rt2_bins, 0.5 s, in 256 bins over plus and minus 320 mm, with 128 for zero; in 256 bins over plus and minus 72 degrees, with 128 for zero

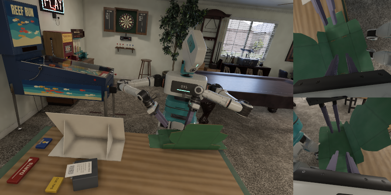R 418 -66 960, -4 71 -71, 100 5 0, 30. L 359 74 957, 27 -12 -96, -95 -21 -24, 30. Base. Camera 1401 43 1548, -89 -24 -38, -30 95 9

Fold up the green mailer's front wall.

0 128 128 128 128 128 128 195 116 108 127 144 128 118 196 128 128 128
